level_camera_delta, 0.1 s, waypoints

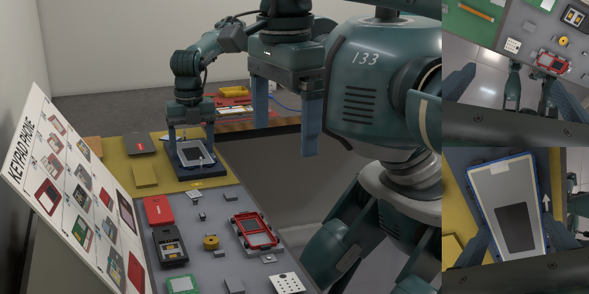R -82 447 1127, 1 100 -1, 97 0 25, 77. L 75 227 626, 0 100 0, -42 0 91, 110. Base. Camera 475, -1 37 93, 100 3 0

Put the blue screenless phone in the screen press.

R500500500500498499514 L500500500 B500500500
